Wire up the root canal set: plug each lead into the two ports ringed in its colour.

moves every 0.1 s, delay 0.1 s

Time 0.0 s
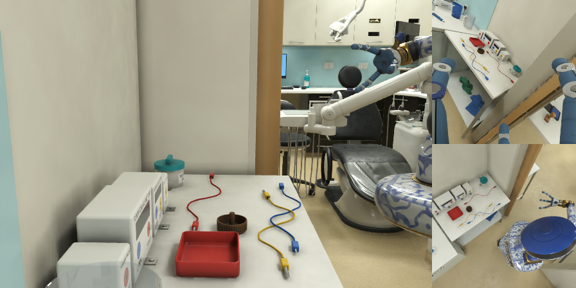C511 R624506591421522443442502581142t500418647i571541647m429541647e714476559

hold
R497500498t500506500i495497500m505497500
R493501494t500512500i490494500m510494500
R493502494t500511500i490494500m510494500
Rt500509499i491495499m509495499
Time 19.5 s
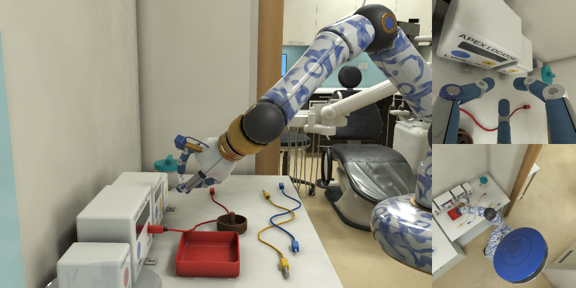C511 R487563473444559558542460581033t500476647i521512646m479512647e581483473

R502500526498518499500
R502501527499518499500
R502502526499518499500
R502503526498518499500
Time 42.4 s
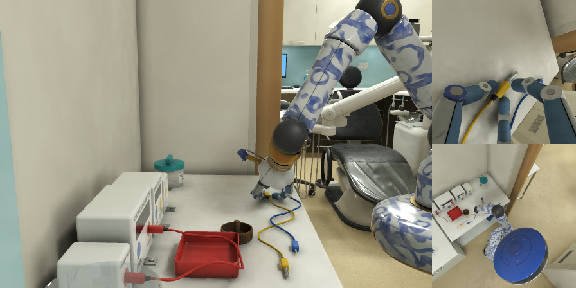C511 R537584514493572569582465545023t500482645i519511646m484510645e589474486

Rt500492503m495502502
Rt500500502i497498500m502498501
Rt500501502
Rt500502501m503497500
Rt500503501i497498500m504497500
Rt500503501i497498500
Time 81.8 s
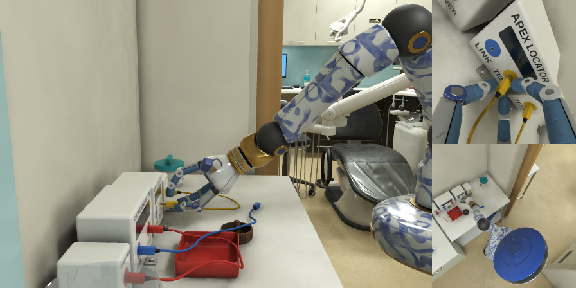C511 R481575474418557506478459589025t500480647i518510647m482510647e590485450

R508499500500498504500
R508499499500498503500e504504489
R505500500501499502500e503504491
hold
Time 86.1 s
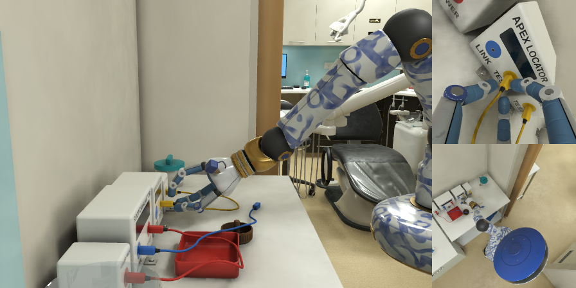C511 R482575474414551503478457588023t500480647i517510646m483510647e590487447

R506492501500503500500
R509489500500506499500m497502500
R511488500500509498500
R512490501500513498500
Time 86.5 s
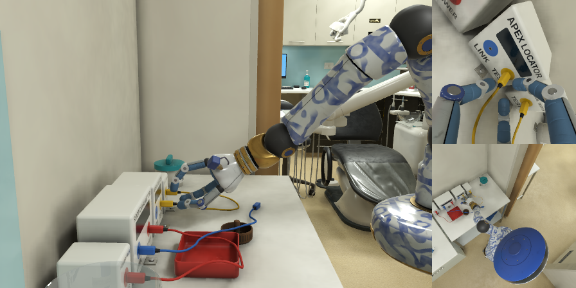C511 R484572474415552507482458589031t500477647i520511646m480511647e593485446

R512492501500516498500
R511494500500517498500
R512495501500518498500
R512496501499519497500
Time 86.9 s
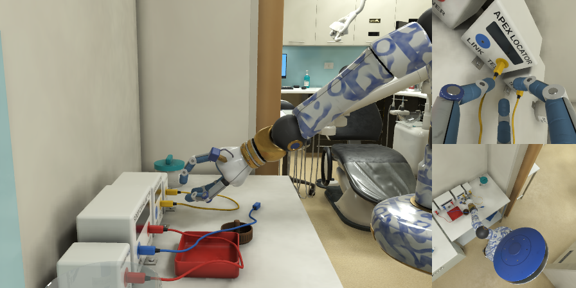C511 R489569475420555525500458591032t500476647i521512646m480512647e601487437

R512497500499519497500
R511498500499519498500
R511498500499519498500e507523480
R511498501499518498500e504520485
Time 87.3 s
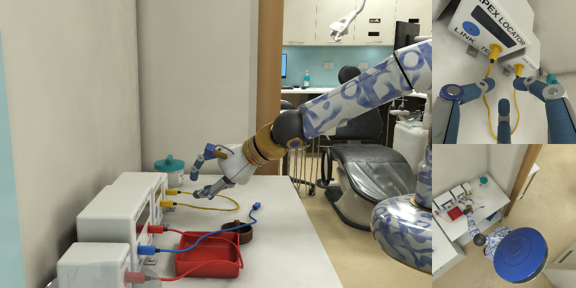C511 R495568476432558544523460588032t500476647i521512646m480512647e607495426

R511498502499518498500e501519488
R511499501499518498500e498518490
R511499502499518498500e495516493
R511499502498518499500
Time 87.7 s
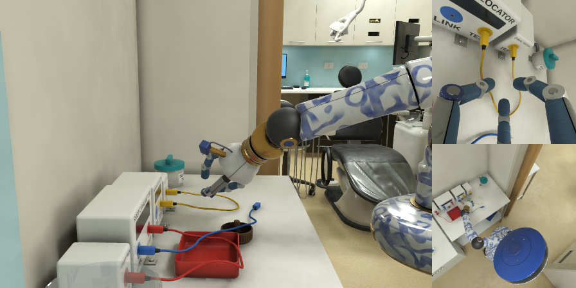C511 R501567477448561560545460580032t500476647i521512646m480512647e608503420

R511500502498518499500
R511500502498518498500
R511500502498518498500
R511500503498518499500
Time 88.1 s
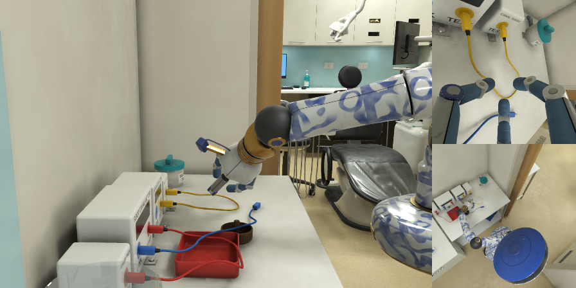C511 R506567478467564570565462566032t500476647i521512646m480512647e605509419

R511501502498518499500
R511501503497518499500
R511502503497518499500
R510502503497518500500
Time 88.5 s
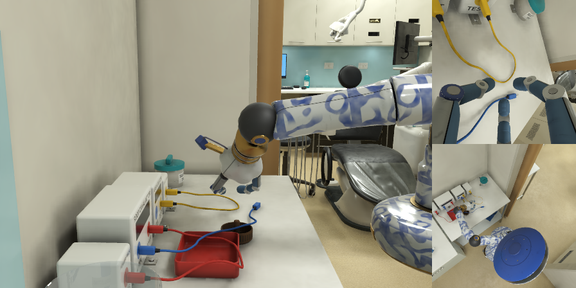C511 R512567479488567574580463547032t500476647i521512646m480512647e599513421

R510502503497518500500
R511502503498518500500
R511503503498518500500
R510503503497517500500
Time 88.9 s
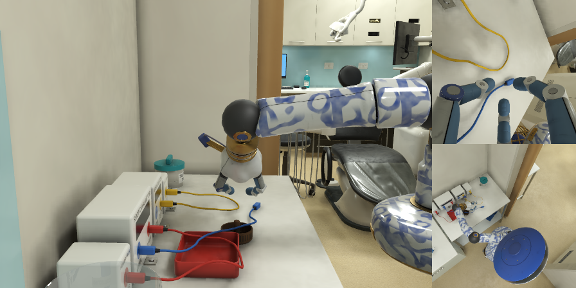C511 R517568480507569572590464526032t500476647i521512646m480512647e593515424

R509504503497514500500
R507503502498510500500
R504502501499507500500
hold
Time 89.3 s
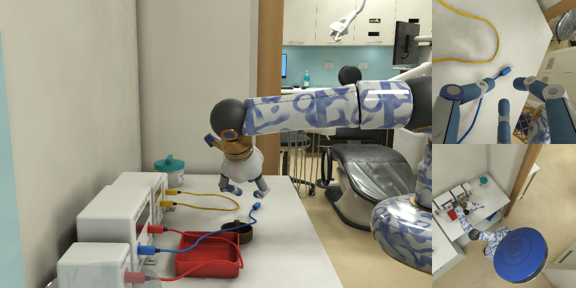C511 R521570480521572566594465507032t500476647i521512646m480512647e588516427

hold
hold
R502503505
R505507512
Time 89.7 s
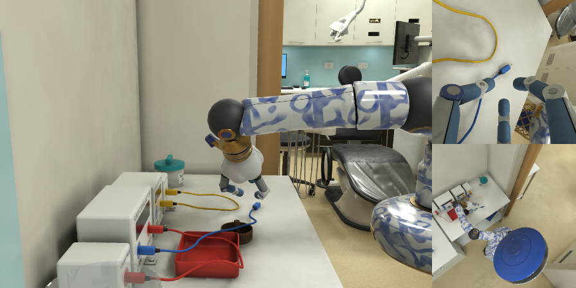C511 R522570480523572565594465505032t500476647i521512646m480512647e587516428

R508512519
R510517525500501500500t500502500i498499500m501499500
R509518524t500504499i496498499m505497498
R508517519t500501500i499500500m501499500
